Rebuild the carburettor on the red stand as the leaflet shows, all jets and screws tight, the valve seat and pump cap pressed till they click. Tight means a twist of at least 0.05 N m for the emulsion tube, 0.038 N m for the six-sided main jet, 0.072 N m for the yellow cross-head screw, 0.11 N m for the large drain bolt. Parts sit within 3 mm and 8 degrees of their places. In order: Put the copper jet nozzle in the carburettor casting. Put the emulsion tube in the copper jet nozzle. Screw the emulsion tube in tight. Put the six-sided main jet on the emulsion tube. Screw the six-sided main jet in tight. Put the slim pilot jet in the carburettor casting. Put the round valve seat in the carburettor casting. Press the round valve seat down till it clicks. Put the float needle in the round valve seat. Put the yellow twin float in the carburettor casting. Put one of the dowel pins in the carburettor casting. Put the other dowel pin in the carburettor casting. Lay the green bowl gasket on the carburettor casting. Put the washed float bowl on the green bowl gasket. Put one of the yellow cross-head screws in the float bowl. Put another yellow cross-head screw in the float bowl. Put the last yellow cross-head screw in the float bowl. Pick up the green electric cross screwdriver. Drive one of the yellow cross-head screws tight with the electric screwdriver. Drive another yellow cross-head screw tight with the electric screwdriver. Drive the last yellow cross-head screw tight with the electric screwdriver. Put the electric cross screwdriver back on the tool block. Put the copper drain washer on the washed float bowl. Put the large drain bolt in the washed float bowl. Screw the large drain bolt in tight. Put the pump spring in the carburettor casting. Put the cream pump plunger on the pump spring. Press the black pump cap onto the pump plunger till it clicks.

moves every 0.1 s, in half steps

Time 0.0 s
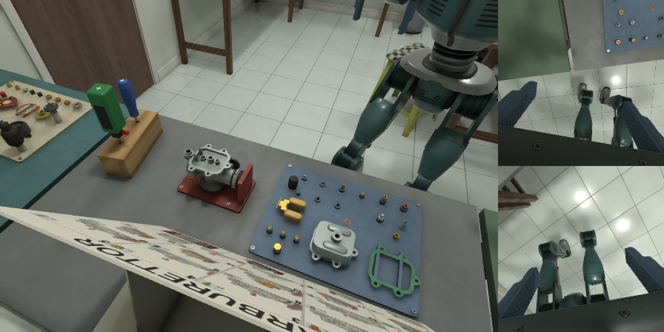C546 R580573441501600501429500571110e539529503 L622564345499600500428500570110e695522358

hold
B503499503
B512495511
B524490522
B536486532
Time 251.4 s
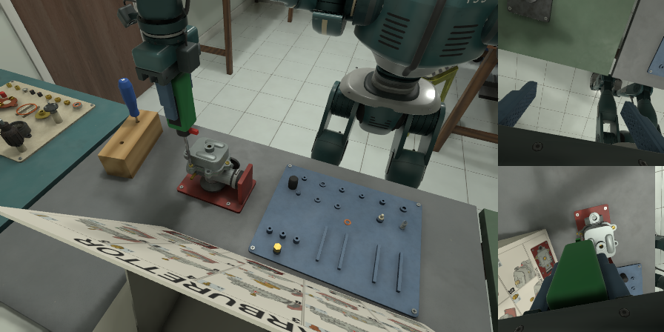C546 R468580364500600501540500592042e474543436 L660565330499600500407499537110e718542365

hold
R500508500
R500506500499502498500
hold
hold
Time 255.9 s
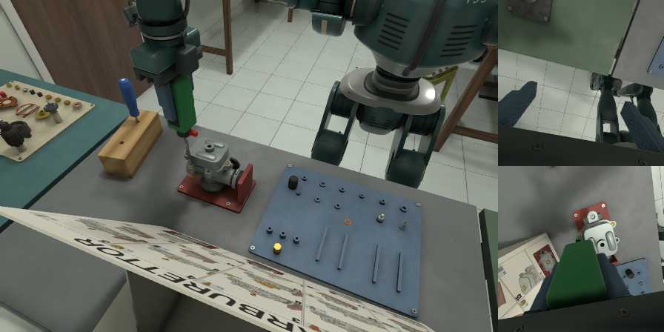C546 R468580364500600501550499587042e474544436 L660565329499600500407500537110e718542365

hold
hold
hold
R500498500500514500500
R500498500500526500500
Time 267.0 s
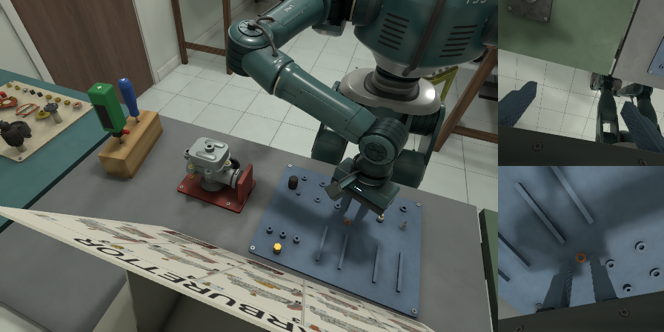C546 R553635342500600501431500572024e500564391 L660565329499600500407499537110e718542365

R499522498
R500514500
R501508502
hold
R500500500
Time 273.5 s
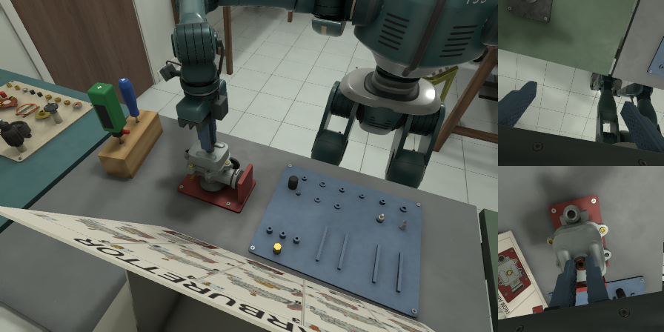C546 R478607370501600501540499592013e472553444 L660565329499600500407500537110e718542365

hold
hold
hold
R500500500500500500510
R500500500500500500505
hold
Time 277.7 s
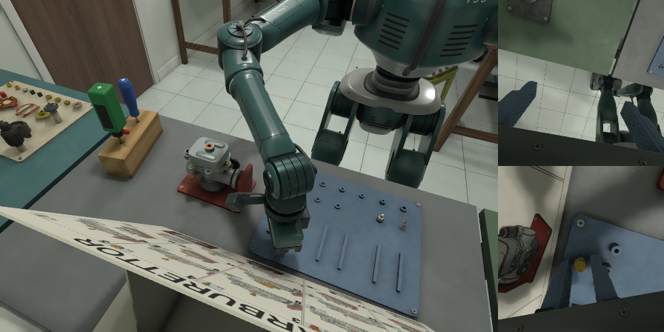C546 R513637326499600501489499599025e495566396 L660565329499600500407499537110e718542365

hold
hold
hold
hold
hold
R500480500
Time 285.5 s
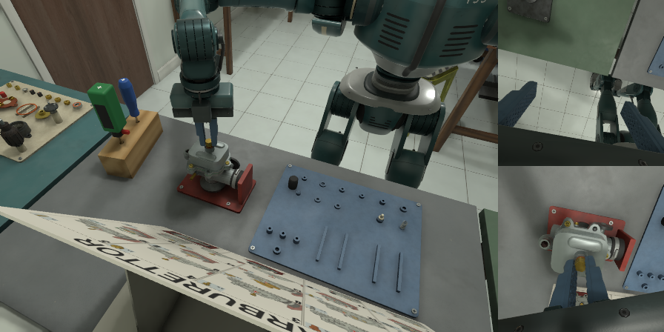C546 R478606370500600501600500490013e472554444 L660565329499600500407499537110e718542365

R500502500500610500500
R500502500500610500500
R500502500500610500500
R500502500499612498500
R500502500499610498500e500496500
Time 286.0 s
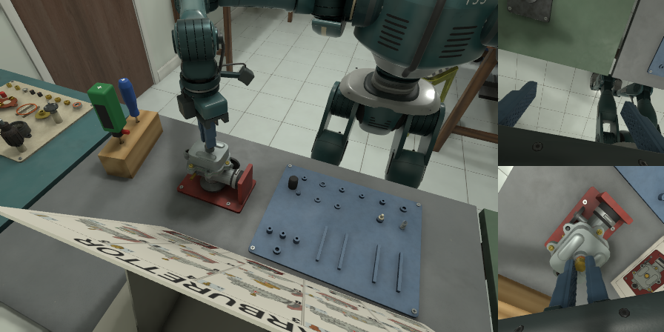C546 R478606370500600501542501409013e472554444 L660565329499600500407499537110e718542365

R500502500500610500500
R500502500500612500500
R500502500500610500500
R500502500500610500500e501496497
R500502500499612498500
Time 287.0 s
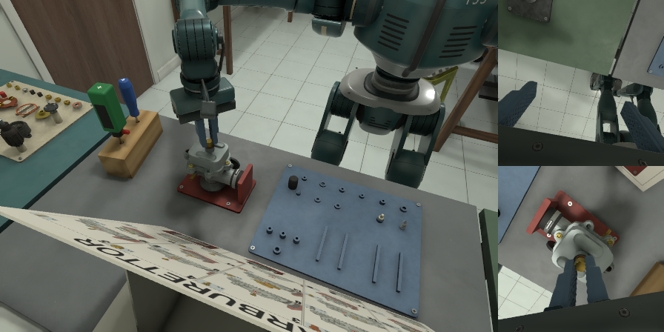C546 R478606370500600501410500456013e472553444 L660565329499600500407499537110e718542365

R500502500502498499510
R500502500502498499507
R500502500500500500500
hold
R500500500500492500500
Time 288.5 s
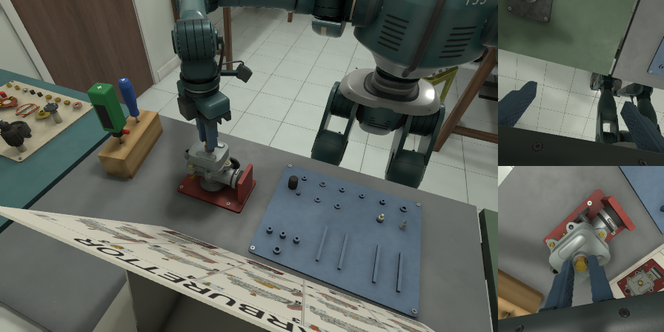C546 R478606370500600501570501428020e472554444 L660565329499600500407500537110e718542365

R500500500500384500500
R500500500500384500500
R500500500500386500500e501496497
R500500500500386500500
R500500500500386500500
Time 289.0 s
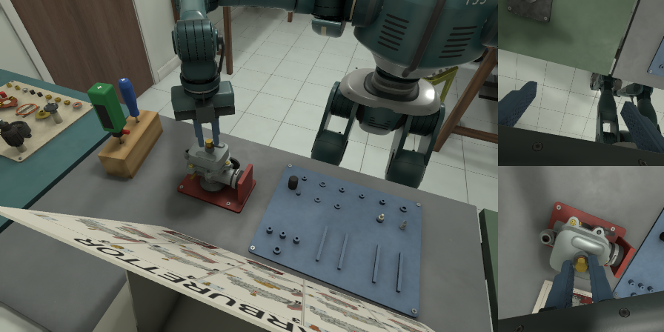C546 R478606370500600501596500528020e472553444 L660565329499600500407499537110e718542365

R500500500500384500500
R500500500500382500500
R500500500500386500500e500498500
R500500500500386500500
R500500500500384500500
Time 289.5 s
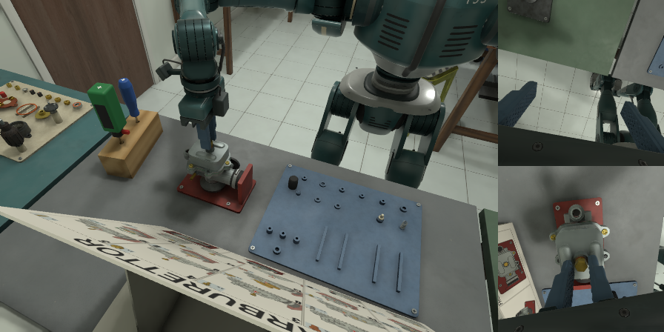C546 R478606370500600501519499598020e472554444 L660565329499600500407499537110e718542365

R500500500500384500500
R500500500500384500500e501496497
R500500500500384500500
R500498500500392500480
R500500500500434500500
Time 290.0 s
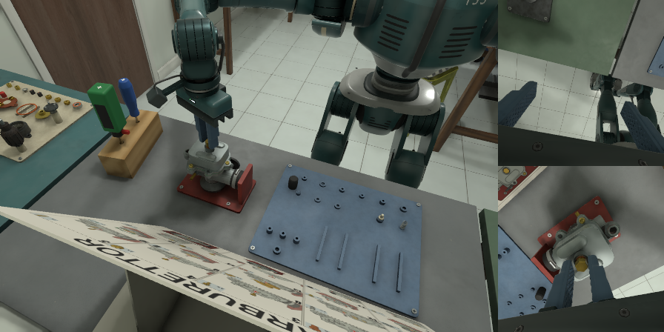C546 R478606370500600501423500563020e472554444 L660565329499600500407499537110e718542365

hold
hold
hold
hold
hold
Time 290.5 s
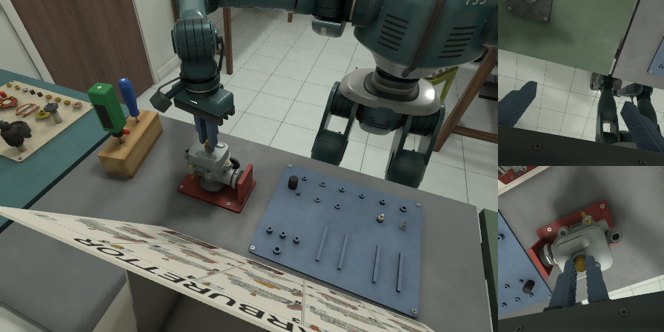C546 R478606370500600501417500556013e472554444 L660565329499600500407500537110e718542365

hold
R500500500500508500500
R500500500500548500500
R500500500500590500500
R500500500500612500500e500496500
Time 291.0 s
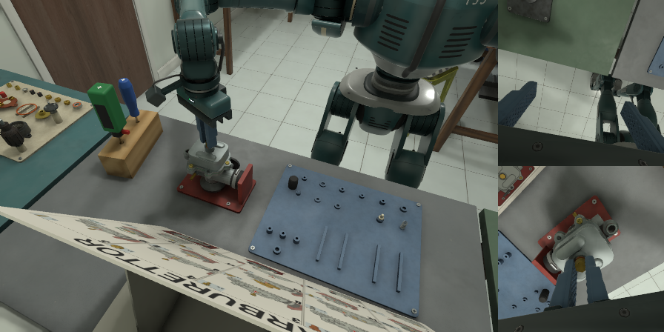C546 R478606370500600501441499581013e472554444 L660565329499600500407500537110e718542365

R500500500500616500500
R500500500500616500500
R500500500500614500500
R502500499500616500500e501496497
R502500499499616498500
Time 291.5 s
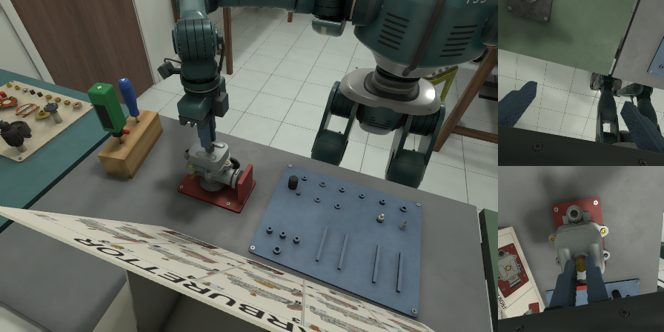C546 R478606370500600501545499590013e472554444 L660565330499600500407500537110e718542365

R502500499499616498500
R500500500500614500500
R500500500500614500500e500496500
R500500500500616500500
R499500498500616500500
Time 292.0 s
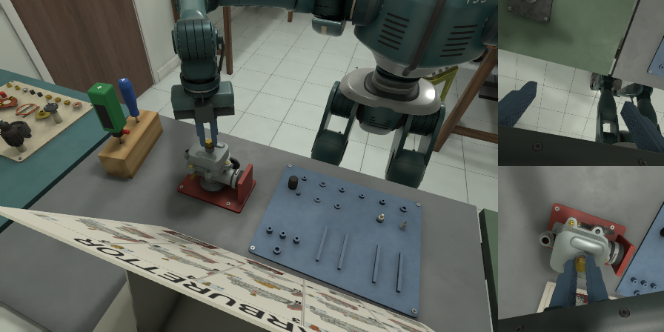C546 R478606370500600501600500502013e472553444 L660565329499600500407499537110e718542365

R499500498500616500500
R499500498500614500500e501496497
R499500498500614500500
R499500498500616500500
R499500498500616500500
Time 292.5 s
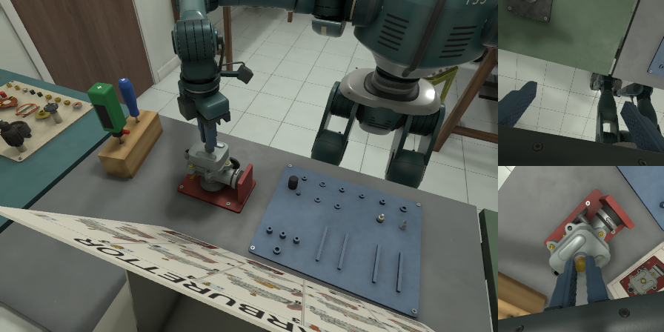C546 R478606370500600501548501412013e472553444 L660565330499600500407500537110e718542365

R499500498500616500500e500494504
R499500498500616500500
R500500500500616500500
R500500500500616500500
R500500500500616500500
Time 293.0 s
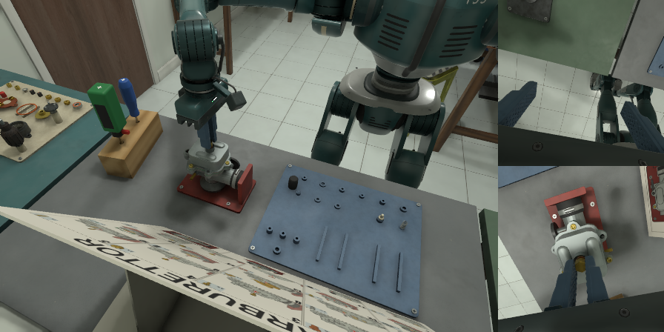C546 R478606370500600501444501417013e472553444 L660565329499600500407500537110e718542365

R500500500500608500500
R500500500500566500500
R500500500500524500500
hold
hold
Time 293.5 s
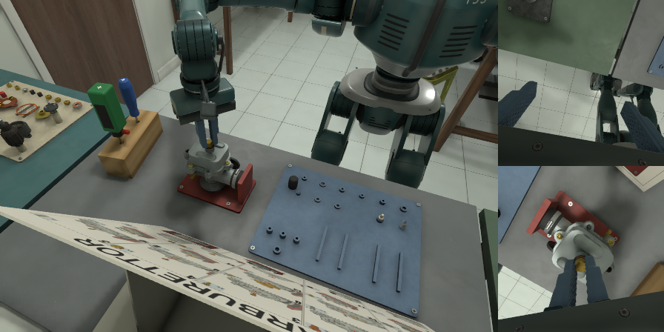C546 R478606370500600501410501456013e472553444 L660565329499600500407499537110e718542365

R500500500500498500510
R500500500500498500507
R500500500500500500500
hold
R500500500500492500500e501492497
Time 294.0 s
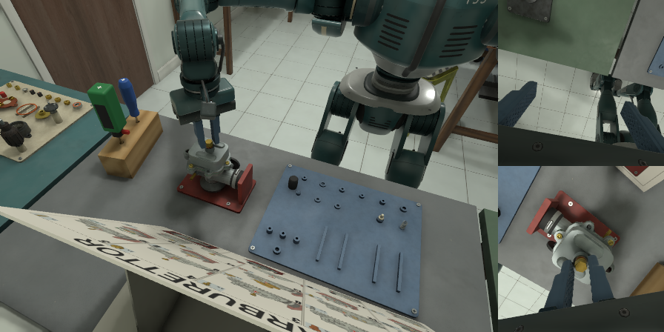C546 R478606370500600501410501456020e472553444 L660565329499600500407499537110e718542365

R500500500500452500500
R500500500500408500500
R498500501500388500500
R498500501500384500500
R500500500500386500500
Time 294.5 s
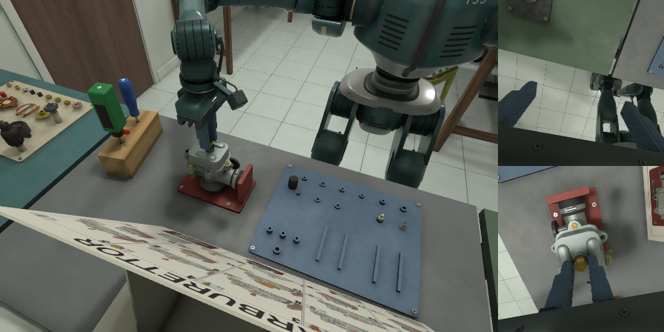C546 R478606370501600501468501405020e472553444 L660565329499600500407499537110e718542365

R500500500498384501500e500498500
R500500500498386501500
R500500500500384500500
R500502500500384500500
R500500500500384500500e501496497
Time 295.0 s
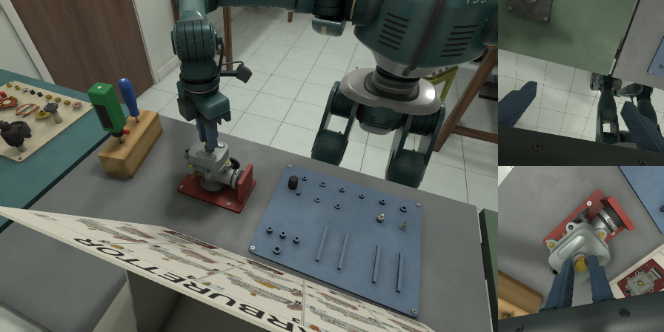C546 R478606370501600501570500428020e472554444 L660565329499600500407499537110e718542365

R500498500500386500500
R502498499500384500500
R500502500498384501500
R500502500498386501500
R500500500500386500500e500498500
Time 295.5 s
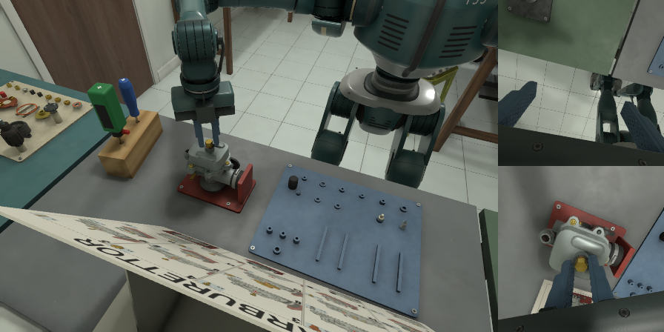C546 R478606370500600501596500529020e472554444 L660565329499600500407500537110e718542365

R500498500500386500500
R500500500500386500500
R500502500500386500500
R500500500500384500500e501496497
R500500500500384500500
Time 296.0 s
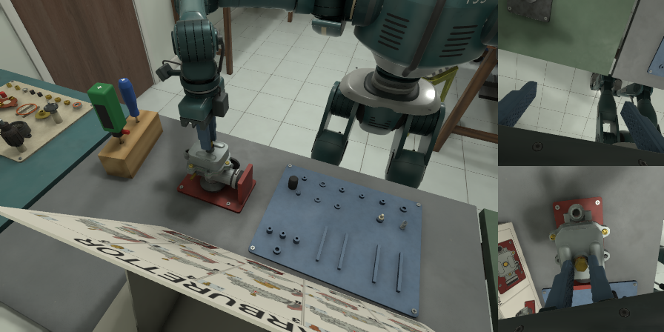C546 R478606370500600501519499598020e472554444 L660565329499600500407500537110e718542365

R500498500500384500500
R500500500500384500500
R500500500500384500500
R500500500500392500480
R500500500500432500500e500496500
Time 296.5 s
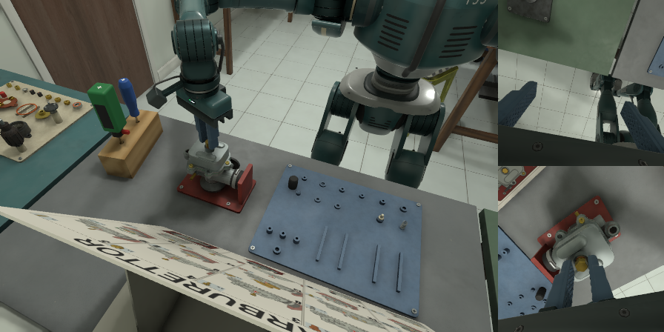C546 R478606370501600501423500564020e472555444 L660565329499600500407499537110e718542365

hold
R500500500
R500500500500508500500
R500500500500548500500
R500500500500592500500
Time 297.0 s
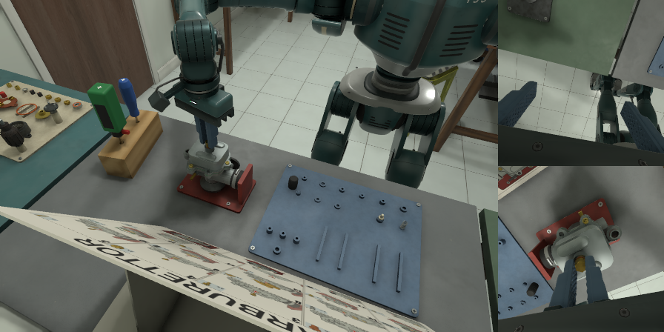C546 R478606370501600501426500568013e472554444 L660565329499600500407499537110e718542365

R500500500500610500500
R500500500500614500500
R500500500500616500500e501492502
R500500500500616500500
R500500500500616500500
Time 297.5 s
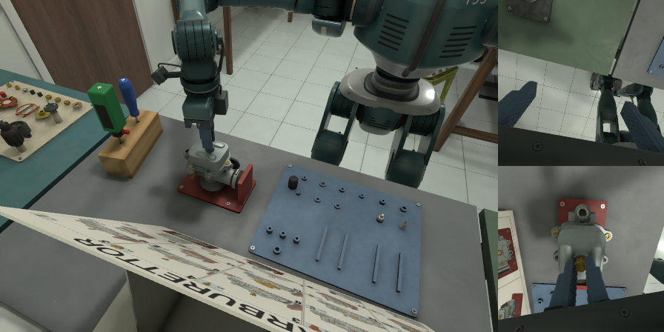C546 R478606370500600501524499597013e472554444 L660565329499600500407500537110e718542365

R500500500500616500500
R500500500500614500500
R500500500500614500500
R500500500500616500500e500496500
R500500500500616500500
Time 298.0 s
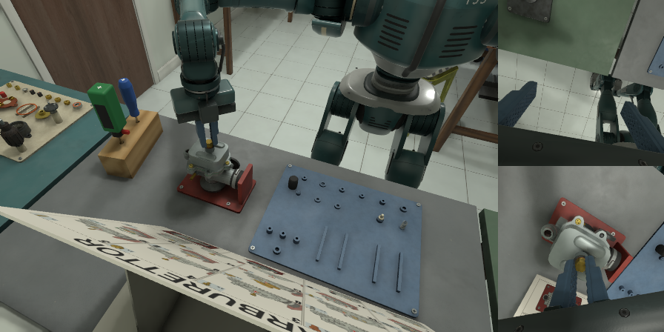C546 R478606370500600501597500523013e472554444 L660565329499600500407499537110e718542365

R500500500500614500500
R500500500499616498500
R500500500499616498500e501494497
R500500500500616500500
R500500500500614500500
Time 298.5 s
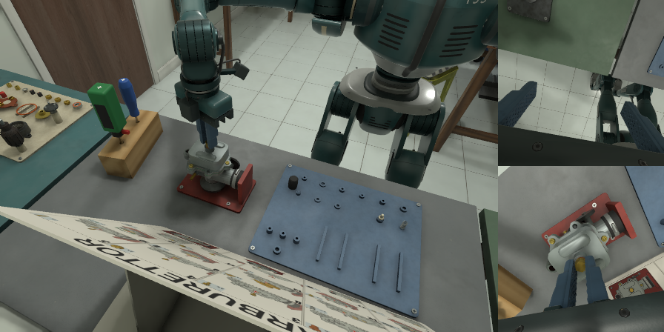C546 R478606370500600501565500424013e472553444 L660565330499600500407499537110e718542365

R500500500500614500500
R500500500500616500500
R500500500500614500500e501494497
R500500500500614500500
R500500500499614498500
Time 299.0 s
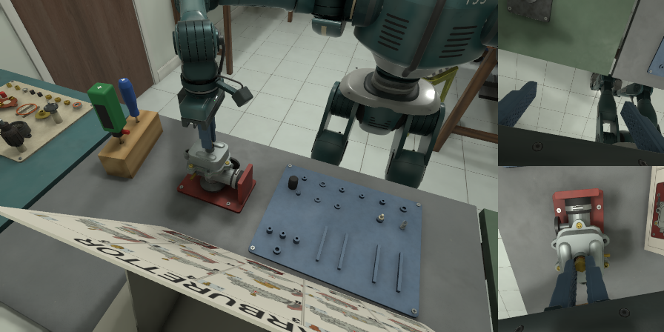C546 R478606370500600501463501407013e472553444 L660565329499600500407500537110e718542365

R500500500499614498500
R500500500500608500500
R500500500500568500500
R500500500500524500500
hold
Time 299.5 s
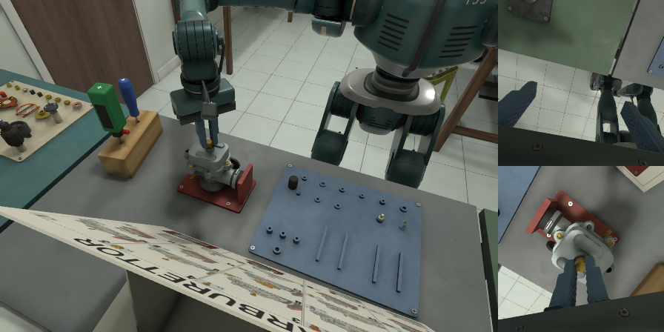C546 R478606370500600501410500456013e472553444 L660565329499600500407500537110e718542365

hold
R500500500500500500510
R500500500500500500507
hold
hold
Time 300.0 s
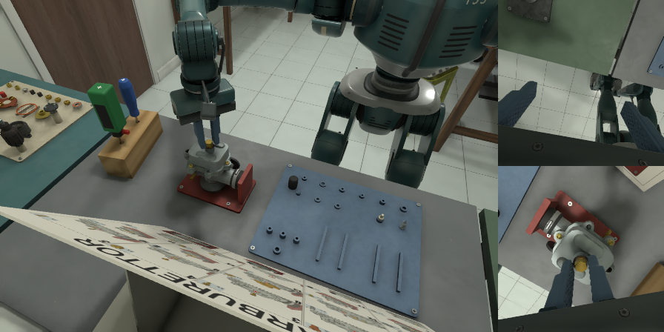C546 R478606370500600501410500456020e472553444 L660565329499600500407500537110e718542365

R500500500500492500500
R500500500500452500500e500496500
R500500500500412500500
R500500500500394500500
R500500500500390500500
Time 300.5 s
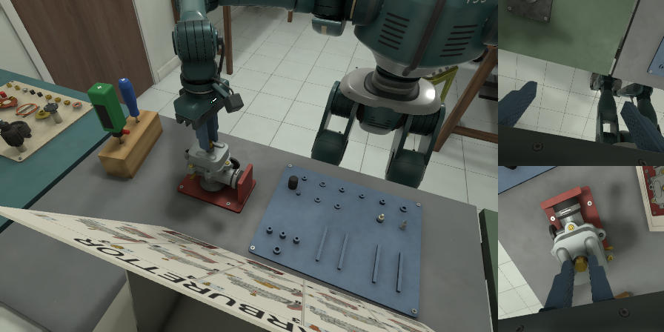C546 R478606370500600501456501410020e472553444 L660565329499600500407499537110e718542365

R500500500500390500500e501496497
R500500500500388500500
R500500500500388500500
R500500500501390502500
R500500500498390501500
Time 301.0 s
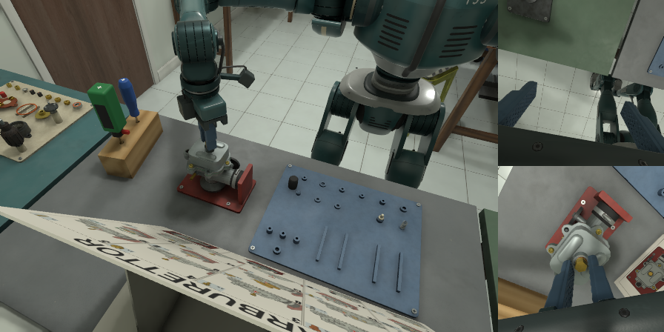C546 R478606370500600501555501417020e472553444 L660565329499600500407500537110e718542365

R500500500500388500500
R498500501500388500500e500498500
R500500500500390500500
R500500500500392500500
R500502500500390500500
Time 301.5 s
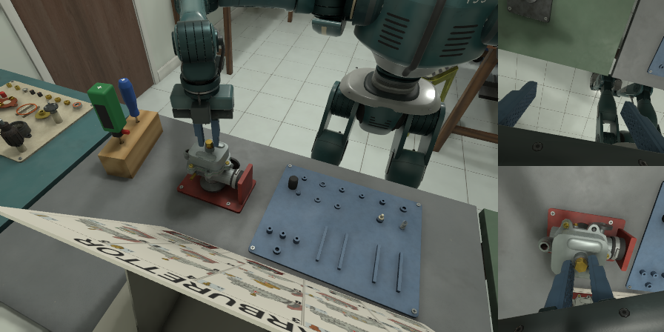C546 R478606370500600501600500506020e472554444 L660565329499600500407499537110e718542365

R499500498500390500500e501496497
R500500500500388500500
R500498500500388500500
R500500500500390500500
R500500500500388500500
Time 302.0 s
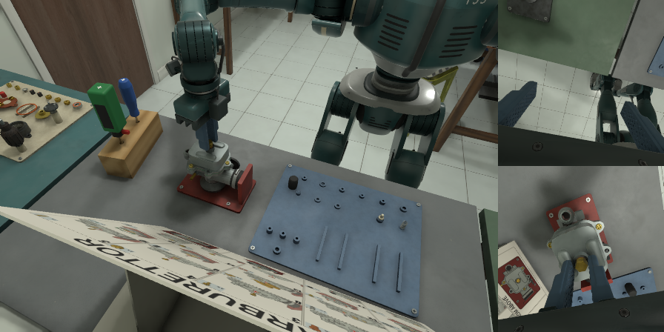C546 R478606370500600501544499590020e472554444 L660565329499600500407500537110e718542365

R500500500500396500480
R500500500500436500500
R500500500500478500500e500494504
R500500500
R500500500500508500500
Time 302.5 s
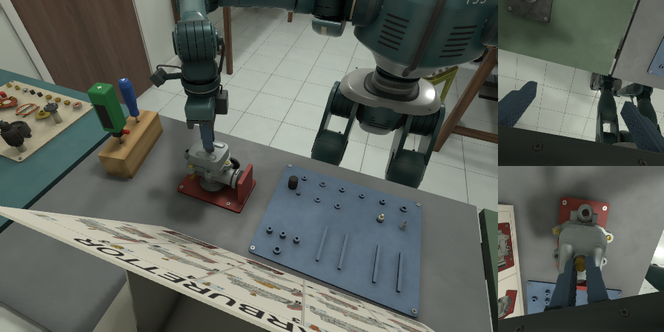C546 R478606370500600501507499600013e472554444 L660565329499600500407499537110e718542365

R500500500500548500500
R500500500500588500500
R500500500500606500500
R500500500500610500500
R500500500500612500500e500494504
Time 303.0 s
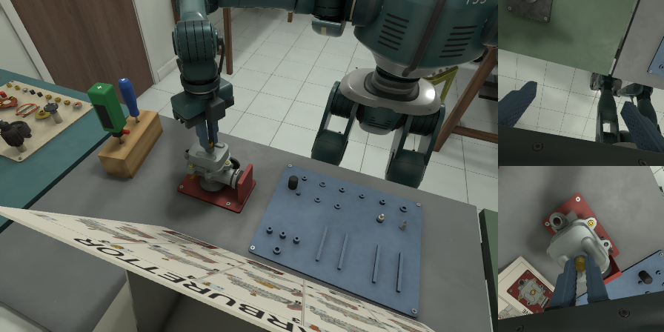C546 R478606370500600501580499560013e472554444 L660565329499600500407500537110e718542365

R500500500500610500500
R500500500500610500500
R500500500500612500500
R500500500500610500500
R500500500500606500500
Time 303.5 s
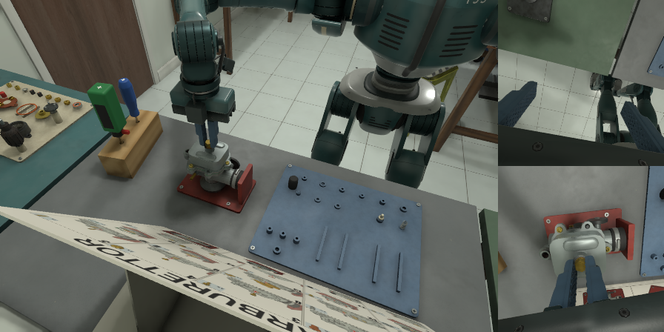C546 R478606370500600501592500461013e472554444 L660565329499600500407499537110e718542365

R500500500500586500500e500494504
R500500500500564500500
R500500500500552500500
R500500500500550500500
R500500500500550500500
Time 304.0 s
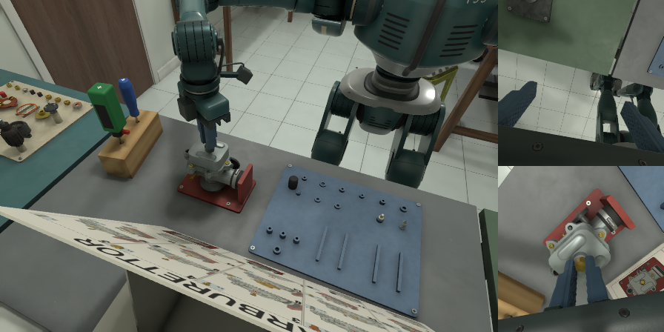C546 R478606370500600501555501417013e472553444 L660565329499600500407500537110e718542365

R500500500500550500500
R500500500500550500500
R500500500500550500500
R500500500500550500500
R500500500500552500500
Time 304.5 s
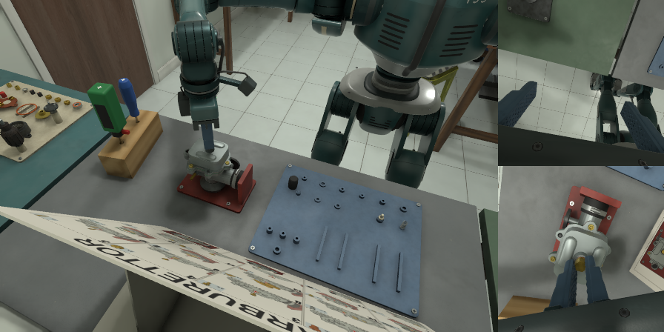C546 R478606370500600501511501401013e472554444 L660565329499600500407499537110e718542365

R500500500500552500500e501494497
R500500500500548500500
R500500500500496500500
hold
hold
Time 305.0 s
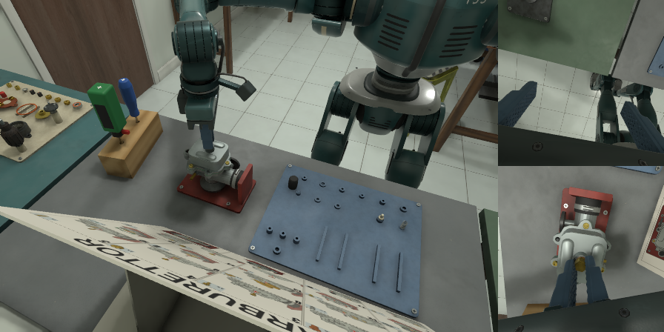C546 R478606370500600501498501400013e472553444 L660565329499600500407500537110e718542365

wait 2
R500500500500502500500
R500500500500506500500
R500500500500510500500
R500500500500510500500
hold
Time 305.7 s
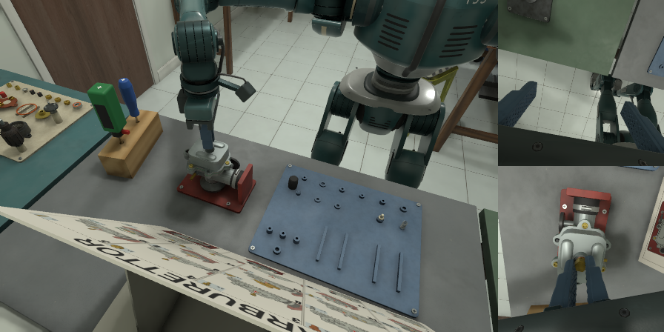C546 R478606370500600501493501400013e472553444 L660565329499600500407500537110e718542365

hold
R500500500500502500510
R500500500500502500506
hold
hold
hold
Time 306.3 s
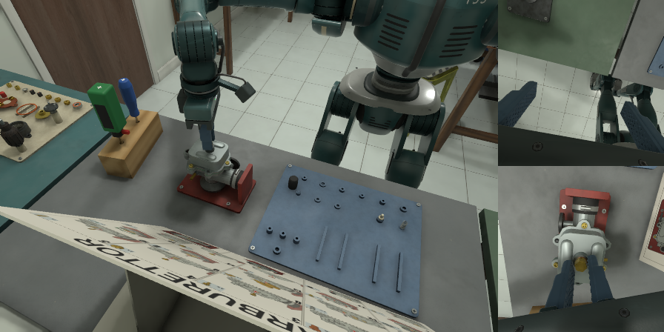C546 R478606370500600501491501400019e472553444 L660565329499600500407499537110e718542365

hold
R500482500
R508464498500496500500
R537468488500478500500
R568484479500458500500
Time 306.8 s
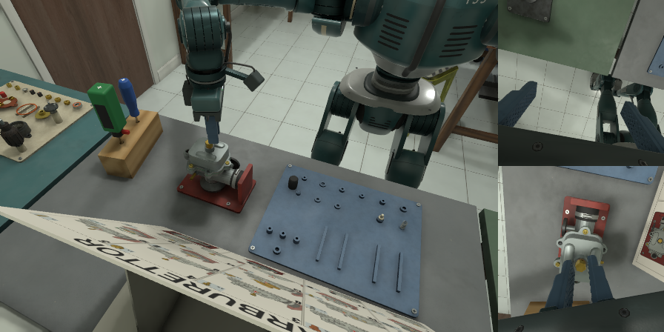C546 R483601369500600501502501400019e472552443 L660565330499600500407500537110e718542365

R587498473500444500500
R595508471500440500500
R597514470500438500500
R597518470500438500500
R600520471500438500500e519498436
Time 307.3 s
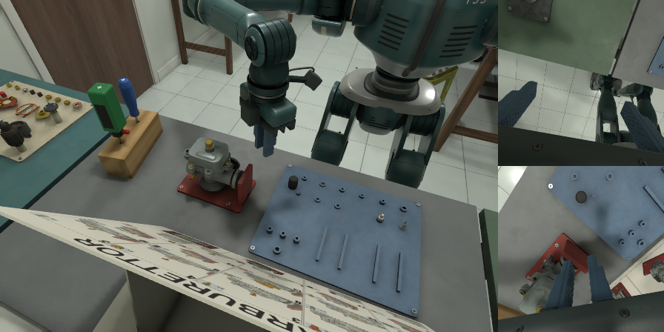C546 R509603361500600501557501418019e475552429 L660565329499600500407500537110e718542365

R600524471500438500500e525498431
R597526470499440498500
R595526471499440498500
R594524469500440500500
R595526471500440500500
